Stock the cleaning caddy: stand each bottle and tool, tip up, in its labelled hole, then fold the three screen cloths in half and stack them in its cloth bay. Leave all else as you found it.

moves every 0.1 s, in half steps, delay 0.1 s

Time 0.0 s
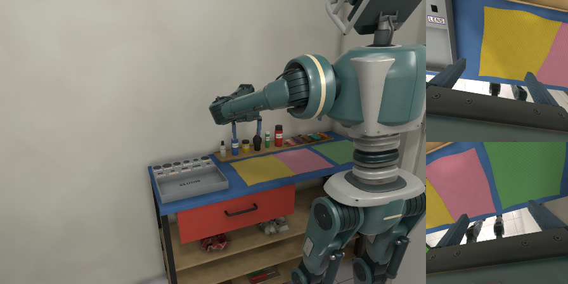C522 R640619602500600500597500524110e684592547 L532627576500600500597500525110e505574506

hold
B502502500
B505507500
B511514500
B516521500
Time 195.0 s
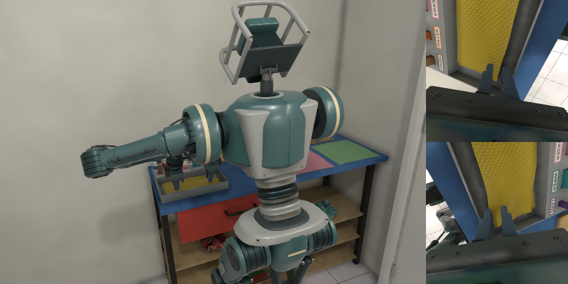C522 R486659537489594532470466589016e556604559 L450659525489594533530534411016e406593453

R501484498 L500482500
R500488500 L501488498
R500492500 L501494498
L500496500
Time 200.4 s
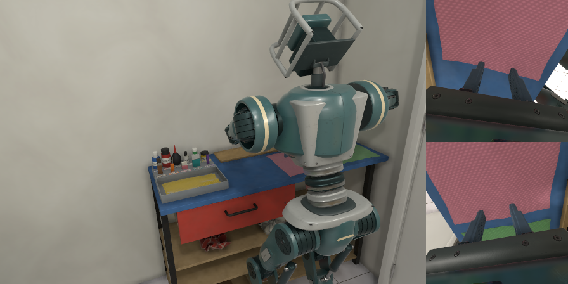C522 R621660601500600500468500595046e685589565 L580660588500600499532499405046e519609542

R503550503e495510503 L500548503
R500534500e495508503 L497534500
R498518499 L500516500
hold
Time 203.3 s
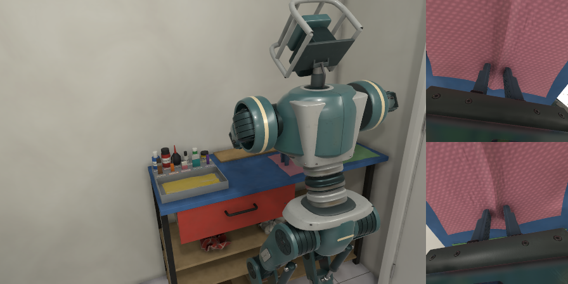C522 R622672600500600500468500595025e684592565 L581672588500600501531500405026e523614540

hold
R500506500499500502495 L498506499500498500496
hold
R500506500500500500496 L498508499498500499495
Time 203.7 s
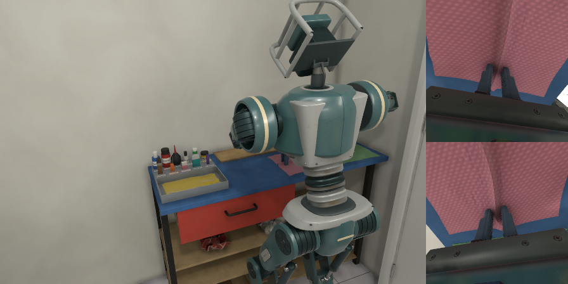C522 R622672600500600500469500595017e684592565 L581672588500600501532501405018e523614540

hold
R500506500500498500493 L499508502499500502493
R500506500500500500493 L499506502499500502493
hold
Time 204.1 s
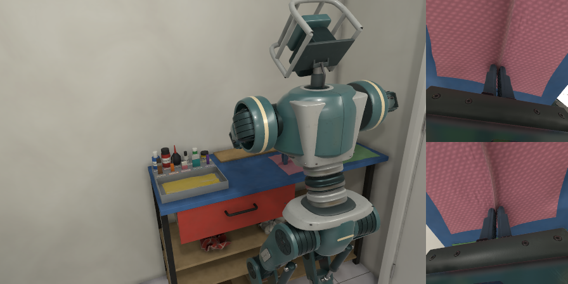C522 R622672600500600500468500595004e684592565 L581672588500600500532500405003e523614540

R500506500500500500495 L500508497500500500495
hold
hold
L500506497
hold
hold
L500508497
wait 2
R502504501 L500504497
R502494501e499488502 L500494497e501488498
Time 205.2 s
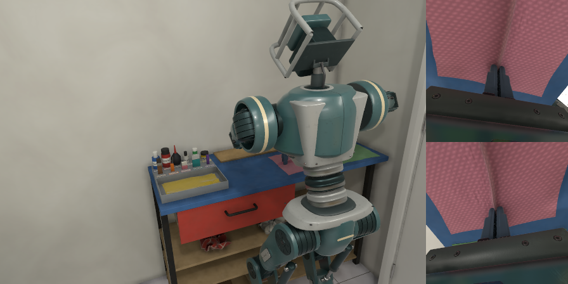C522 R622672600500600501468499595002e684592565 L581672588500600501532501405002e523614540

R500476500e499470502 L498478499e501472498
R500458500e500458500 L500458500e500458500
R500446500e501456498 L500448500e499454502
R500448500e501454498 L500448500e499454502
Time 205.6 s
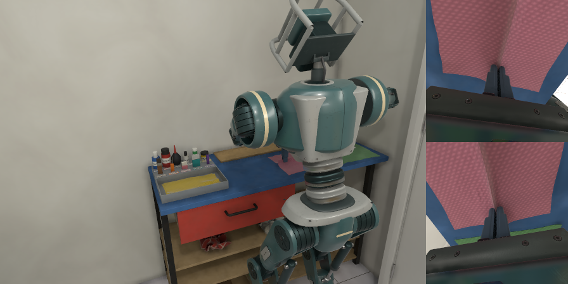C522 R622667600500600501468499595002e684587565 L581667588500600500532500405002e523609540

R501456498e500456500 L500456500e498456499
R500458500e500456500 L500458500e500458500
R500460500e499460502 L500458500e500460500
R500462500e499462502 L500460500e500460500
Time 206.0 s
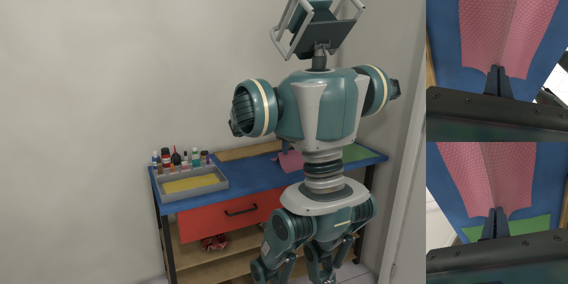C522 R622656600500600501468499595002e684577565 L581657588500600500532500405002e523599540

R500462500e500460500 L500462500e500460500
R500462500e499460502 L500462500e500460500
R500462500e500462500 L500462500e500462500
R500466500e499464502 L500466500e501464498
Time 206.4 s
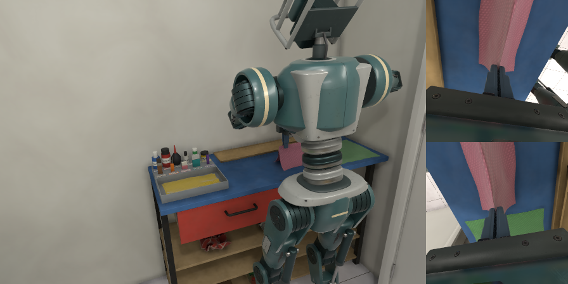C522 R622648600500600500468499595002e684569565 L581648588500600500532500405002e523590540

R500476500e496468502 L500476500e503466497
hold
hold
hold
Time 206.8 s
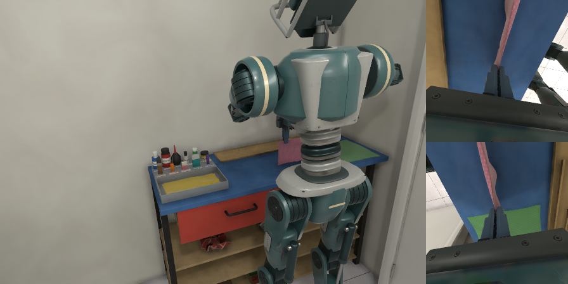C522 R622643600500600501468499595002e684562565 L581643588500600500532500405002e523584540

hold
hold
hold
hold
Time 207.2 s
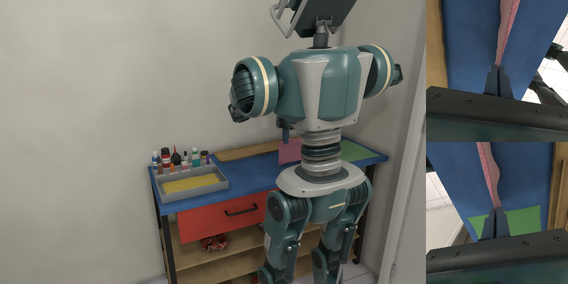C522 R622643600500600500468499595002e684563565 L581643588500600500532500405002e523584540

hold
hold
hold
hold
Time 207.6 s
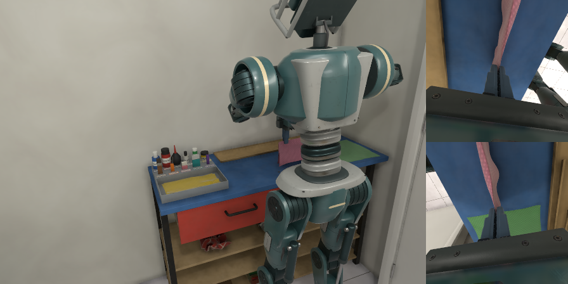C522 R622643600500600500468499595002e684563565 L581643588500600500532500405002e523584540

hold
hold
hold
hold
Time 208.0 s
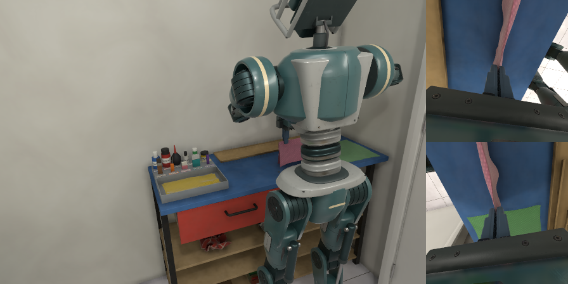C522 R622643600500600500468499595002e684563565 L581643588500600500532500405002e523584540

hold
hold
hold
hold
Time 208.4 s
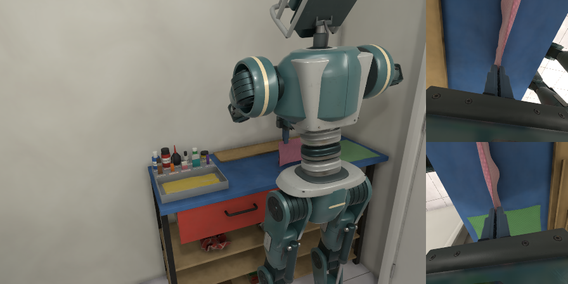C522 R622643600500600500468499595002e684563565 L581643588500600500532500405002e523584540

hold
hold
B500501500
B500505500
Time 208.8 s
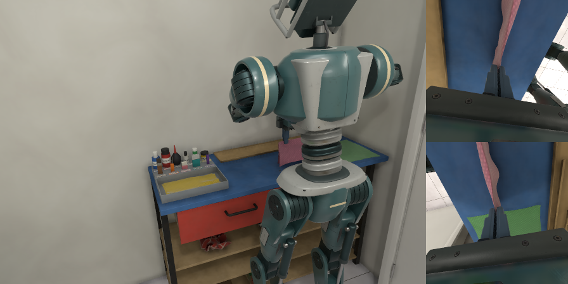C522 R622643600500600500468499595002e684563565 L581643588500600500532500405002e523584540

B500511500
B500517500
B500522500
B500526500
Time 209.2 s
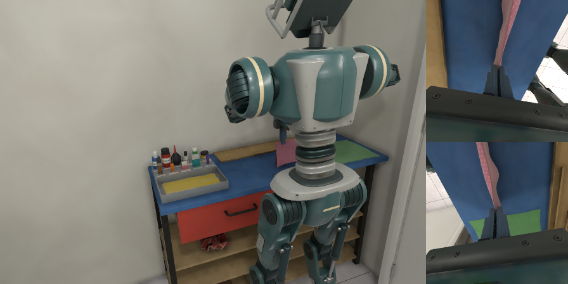C522 R617643599500600500468499595002e680563563 L576643586500600500532500405002e519584539

B500530501
B500533501
B500536500
B500537500
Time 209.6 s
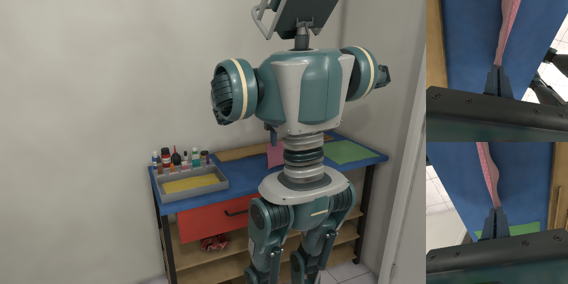C522 R605643595500600500468500595002e668563560 L563643582500600500532500405002e507584535

B500536500
B500535501
L500500500 B500533501
B500531500
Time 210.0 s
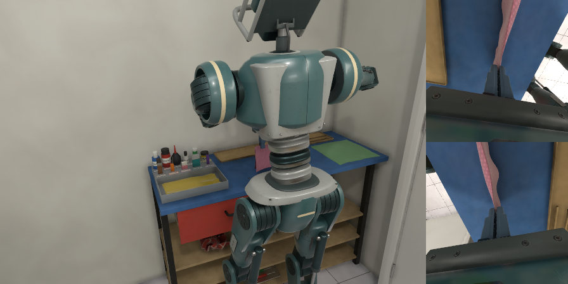C522 R590643590500600500468499595002e654563555 L549643577500600500532500405002e493584530

B500527500
B500522500
B500517500
B500511500
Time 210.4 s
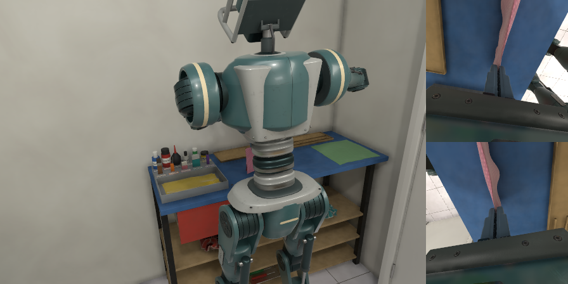C522 R579643586500600501468499595002e642563551 L538643573500600500532500405002e481584526

B500505500
hold
hold
hold
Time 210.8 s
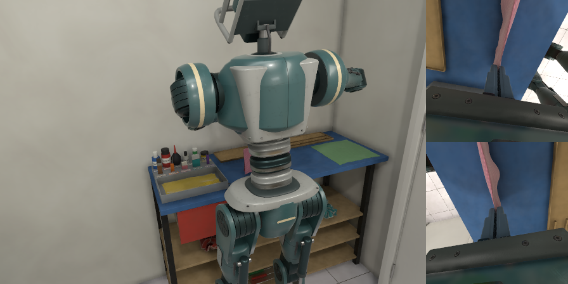C522 R578643585500600501468499595002e640563550 L536643573500600500532500405002e478584525

hold
hold
R496492499 L496492499
R488482498 L488482498
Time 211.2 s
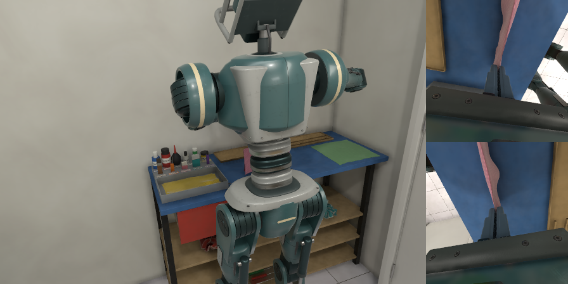C522 R578643585500600500468500595002e640563550 L536643573500600500532500405002e479584525

R478470498 L480470496
R471464494 L474462494
R465458492 L465456492
R458454494498500499500 L459454490
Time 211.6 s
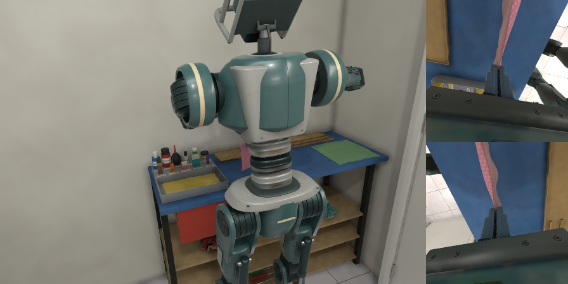C522 R572635584500600501468499595002e638561552 L531635571500600500532500405002e471582525

R448464491 L450464488
R442476489 L443476487
R439490486 L439490486
R436498487 L436496487
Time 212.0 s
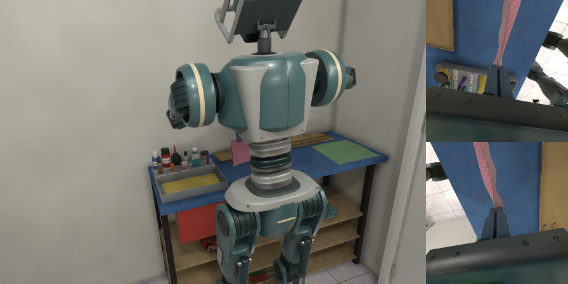C522 R562629582501600500468500595002e632561556 L521629569500600500532500405002e463582524

R435500485 L436500487
R435500485e450504526 L436500487
R436500487 L436502484
R436500487 L436502484
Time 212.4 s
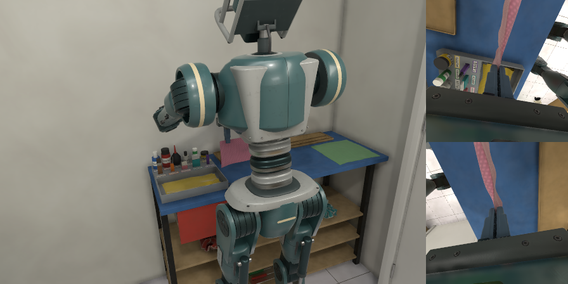C522 R548629579501600500468500595002e622563562 L507629566500600500532500405002e451582519

R435502485 L435500485
R435502485 L436500487
R435500485 L436500487
R437500485 L437500485
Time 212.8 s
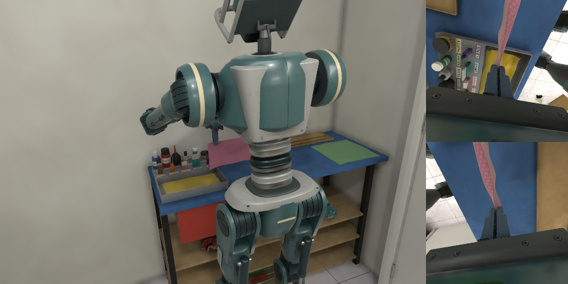C522 R534629576501600500468500595002e610565566 L493629563500600500532500405002e440582513

R437500485 L435500485e453488466
R436500487 L435500485
R435498488 L436500487
R435500485 L437500485
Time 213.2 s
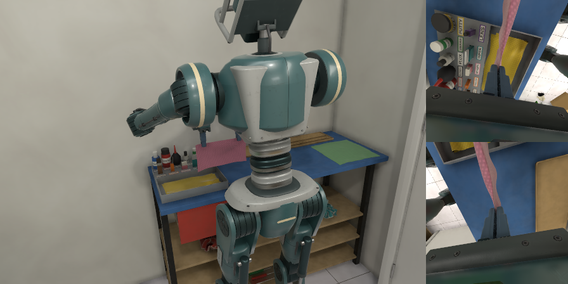C522 R520629573501600500468500595002e597567568 L479629559500600500532500405002e430580505

R435500485e439498502 L436500487
R436500487 L435500485
R436500487 L435500485
R437500485 L436500484
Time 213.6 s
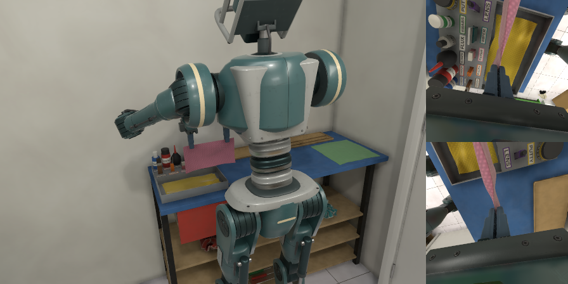C522 R507629570501600500468500595002e583567568 L466629556500600500532500405002e422579497

R436500484 L437502485
R435500485 L436502487
R436500487 L436500487
R438504488 L436502487
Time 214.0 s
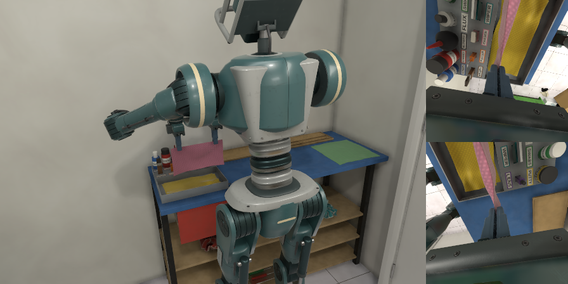C522 R493629567501600500468501595002e569568566 L452629553500600500532500405002e416576489

R444518490 L444518490
R454534493 L455534495
R474542500 L474542500
R491542505 L489542504
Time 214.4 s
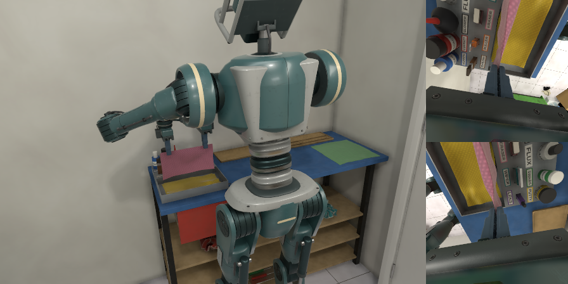C522 R482634565501600500468501595002e557570561 L441634551500600500532500405002e412575482

R499534504 L499534504
R500522503 L500522503
R500510500 L499510502
R500504500 L500504500
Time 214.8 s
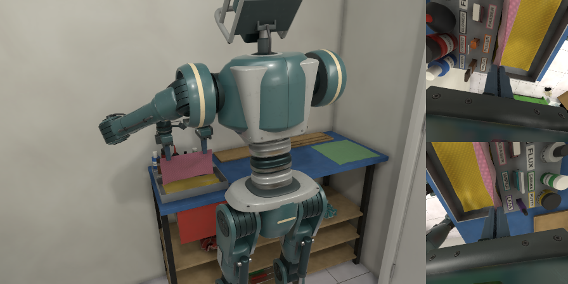C522 R481640565500600500468500595002e555573559 L440640552500600500532500405002e413578482

hold
hold
hold
hold
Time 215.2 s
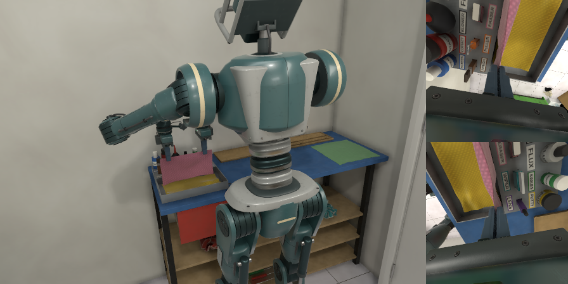C522 R481641565500600500468500595002e555574559 L440640552500600500532500405002e414578482

hold
hold
hold
hold
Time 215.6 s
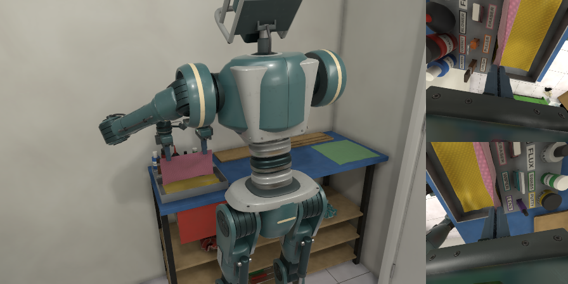C522 R481641565500600500468500595002e555574559 L440640552500600500532500405002e414578482

hold
R500500503 L499500502
R499500504 L499500504
R496498507 L498498509
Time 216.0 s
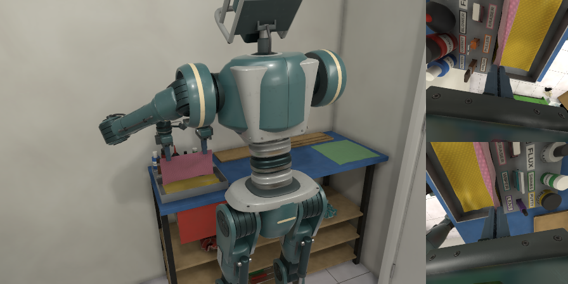C522 R481641566500600500468500595002e555574559 L440640552500600500532500405002e414578482

R497498510 L497498510
R497498513 L496498512
R496498515 L497498513
R496498512e493490499 L497498513
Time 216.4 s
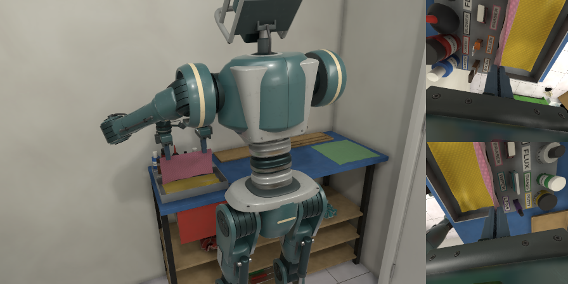C522 R481640568500600500468500595002e554573558 L440640554500600500532500405002e414578484

R497498510502500501500 L497500510
R496498507 L496500507
R498500506
hold
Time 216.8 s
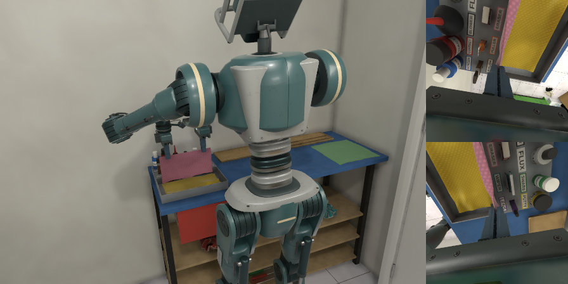C522 R480640570500600500468500595002e553572558 L439640556500600500532500405002e415578485

L500500500498500499500
hold
hold
hold
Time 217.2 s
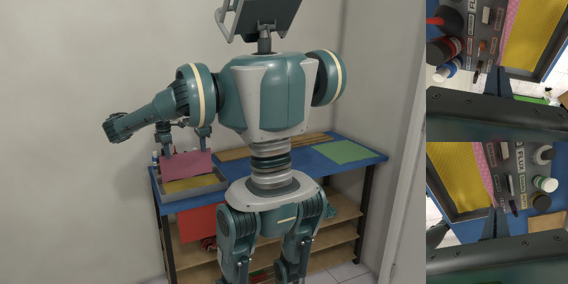C522 R480640570500600500468500595002e553572558 L439640556500600499532499405002e415578486

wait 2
R500502497 L501504498
R501506493 L502508494
R504512485 L506510487502500501500
R508514481 L507512482
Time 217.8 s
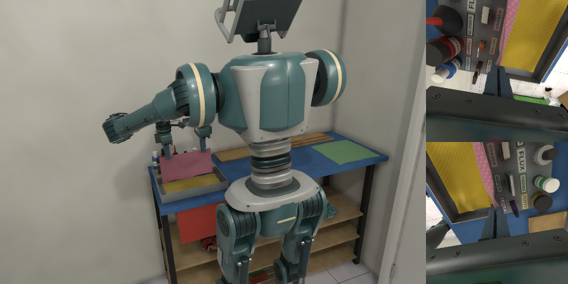C522 R480640569500600500468500595002e553572558 L439641556500600499532499405002e415578485

R509514476502500501500 L506514477504500501500
R510514475 L509514474504502501500
R509516474504500501500 L509516474506500502500e489496476
R507516475506500502500 L509516474506500502500
